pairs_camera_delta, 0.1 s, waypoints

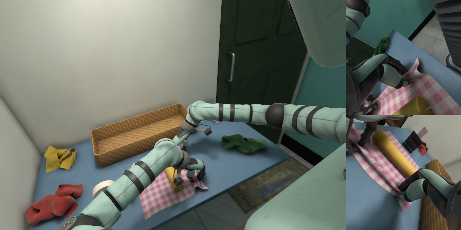R 32 165 786, 8 83 56, -91 29 -30, 5, tips 13 28 105, 17 45 106, 3 47 105. L 87 237 672, 8 83 56, -91 29 -31, 12, tips 13 -26 104, 17 -51 105, 4 -50 105. Base. Camera 1370, -8 -83 -56

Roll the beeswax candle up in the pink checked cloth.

R: position x=-1 y=+3 z=+0 rotation rx=+0.0 ry=+0.0 rz=+0.0 grip=-5 thumb thumb_x=+0 thumb_y=+8 thumb_z=+0 index index_x=+0 index_y=-7 index_z=-1 middle middle_x=+0 middle_y=-6 middle_z=+0 | L: position x=-2 y=+2 z=+0 rotation rx=+0.3 ry=+0.1 rz=-0.2 grip=-9 thumb thumb_x=+0 thumb_y=-5 thumb_z=+0 index index_x=+0 index_y=+5 index_z=+0 middle middle_x=+0 middle_y=+5 middle_z=+0 | base forward=+1 left=+0 turn_left=+0.1
